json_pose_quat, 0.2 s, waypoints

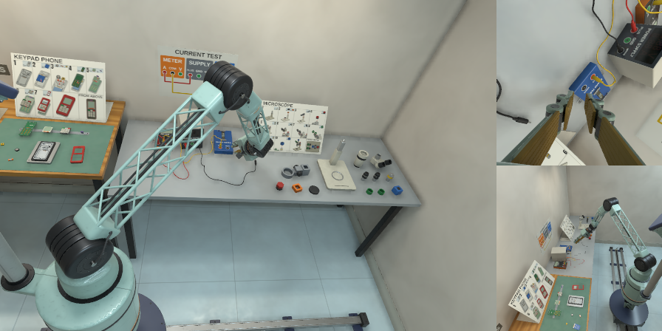R 878 -392 822, 64 32 -70, 42 62 67, 26. Base. Camera -419 -396 1940, 73 -5 -69, 10 -98 17
{"arm": {"position": [0.878, -0.392, 0.822], "rotation": [0.264, 0.330, 0.860, 0.287], "gripper": 0.026}, "base": [0.000, 0.000, 0.000]}

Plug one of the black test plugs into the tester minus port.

{"arm": {"position": [0.873, -0.409, 0.821], "rotation": [0.242, 0.434, 0.809, 0.313]}}
